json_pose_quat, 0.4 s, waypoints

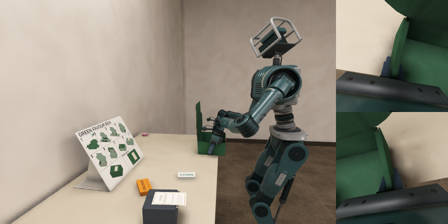R 405 -124 803, 36 -1 -93, -2 -100 0, 9. L 413 122 802, 34 0 -94, -2 -100 -1, 10. Base. Camera 346 1390 1266, 25 -96 -16, -97 -25 -4
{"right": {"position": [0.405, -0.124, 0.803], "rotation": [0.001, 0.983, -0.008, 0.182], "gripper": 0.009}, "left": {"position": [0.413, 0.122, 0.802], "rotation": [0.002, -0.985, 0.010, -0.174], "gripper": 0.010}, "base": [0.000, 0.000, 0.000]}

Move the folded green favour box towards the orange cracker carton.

{"right": {"position": [0.407, -0.123, 0.800], "rotation": [0.001, 0.983, -0.005, 0.183], "gripper": 0.001}, "left": {"position": [0.412, 0.121, 0.792], "rotation": [0.004, -0.985, 0.011, -0.174], "gripper": 0.007}}
